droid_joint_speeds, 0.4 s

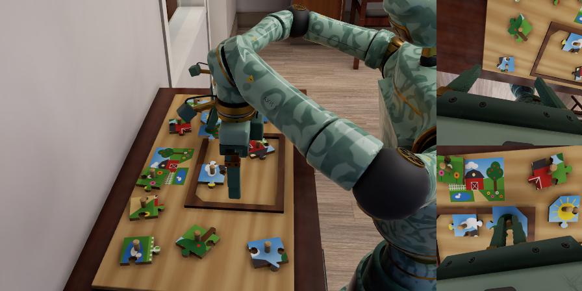R joints 113 28 -96 92 -122 93 27, 591 -100 1009, 33 7 -94, 20 -98 0, 13. L joints 141 50 -106 96 164 -130 92, 474 285 1151, 0 0 -100, 0 -100 0, 110. Torso joints 264. Base. Camera 399 927 1655, 14 -81 -57, -99 -14 -5

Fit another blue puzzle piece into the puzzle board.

[-0.12, 0.12, -0.04, 0.25, -0.13, -0.09, 0.21, 1.00, 0.00, 0.00, 0.00, 0.01, 0.00, 0.00, 0.00, 0.00, 0.000, 0.000, 0.000, 0.000]
